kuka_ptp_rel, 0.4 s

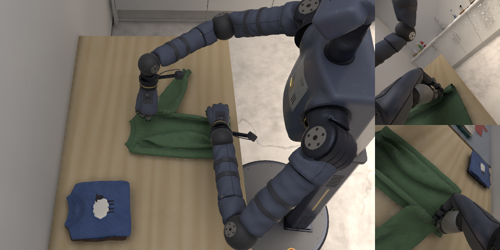R joints 55 22 -63 74 69 -78 -50, 556 -91 38, 4 -31 -95, -3 95 -31, 0, tips 11 41 124, 18 51 126, 4 54 127, -13 47 121, -28 49 109. L joints 37 32 -83 115 50 -29 -12, 309 -91 37, 4 -39 -92, -5 92 -39, 0, tips 16 -44 125, 22 -57 127, 2 -47 126, -13 -47 121, -28 -49 109. Torso joints 731. Base. Camera 407 780 1327, 1 -54 -84, -100 -9 4

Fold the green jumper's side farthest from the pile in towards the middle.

R: PTP_REL {A1 0.64, A2 -2.32, A3 -1.97, A4 -0.93, A5 -3.31, A6 -0.64, A7 3.44}
L: PTP_REL {A1 0.91, A2 2.73, A3 -2.89, A4 -0.80, A5 4.83, A6 7.52, A7 -5.27}
